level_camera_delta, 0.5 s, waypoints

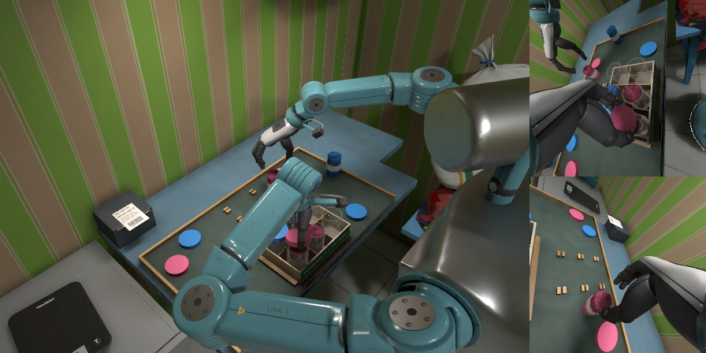R 14 697 894, 0 100 0, -100 0 -3, 52, tips 15 13 124, 21 81 126, 4 80 125. L 67 696 622, 1 97 -24, 3 -24 -97, 52, tips 15 -13 124, 21 -80 125, 4 -80 125. Base. Camera 824, -1 64 77, 100 2 0

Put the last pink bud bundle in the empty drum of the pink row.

R500534500500500500501t500500500i500500500m500501500 L500513493503500500485t501486498i500509499m500504499 B500500500
